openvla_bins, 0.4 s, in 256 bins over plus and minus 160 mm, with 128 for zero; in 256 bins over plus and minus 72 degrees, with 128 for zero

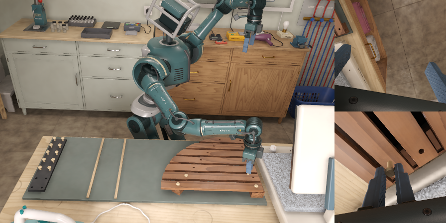R 344 240 1220, 6 87 50, 45 -47 76, 15. L 404 -324 1447, -5 84 55, 48 -46 75, 110. Base. Camera 952, 5 -83 -55

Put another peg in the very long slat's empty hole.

144 132 131 128 124 125 0 128 128 128 128 128 128 255 128 128 128
